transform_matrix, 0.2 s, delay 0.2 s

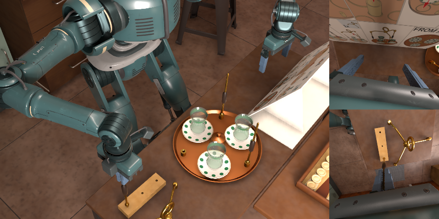R 442 -392 183, 0 -1 -100, 99 17 0, 5. L 378 302 131, -1 1 -100, 0 -100 -1, 110. Base. Camera 937 -657 1119, -49 41 -77, 64 76 -1
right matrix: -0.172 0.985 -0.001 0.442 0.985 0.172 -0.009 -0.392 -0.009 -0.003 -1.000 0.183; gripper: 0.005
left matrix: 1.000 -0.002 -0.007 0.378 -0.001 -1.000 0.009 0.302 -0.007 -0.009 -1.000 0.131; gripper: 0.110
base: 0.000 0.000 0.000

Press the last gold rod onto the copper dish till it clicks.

right matrix: -0.172 0.985 -0.001 0.437 0.985 0.172 -0.009 -0.357 -0.009 -0.003 -1.000 0.210; gripper: 0.000
left matrix: 1.000 -0.002 -0.007 0.378 -0.001 -1.000 0.008 0.302 -0.007 -0.008 -1.000 0.131
